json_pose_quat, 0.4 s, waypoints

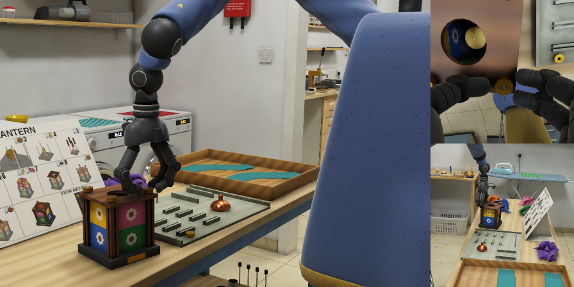R 596 95 158, -1 1 -100, -19 -98 0, 28, tips 0 -26 159, 15 25 160, -15 25 160. Camera -242 975 506, 58 -79 -19, -80 -59 2
{"arm": {"position": [0.596, 0.095, 0.158], "rotation": [0.002, -0.995, 0.095, 0.005], "gripper": 0.028, "thumb": [0.000, -0.026, 0.159], "index": [0.015, 0.025, 0.160], "middle": [-0.015, 0.025, 0.160]}}

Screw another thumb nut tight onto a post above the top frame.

{"arm": {"position": [0.595, 0.095, 0.158], "rotation": [0.004, -0.950, -0.311, 0.005], "gripper": 0.029, "index": [0.015, 0.024, 0.160]}}
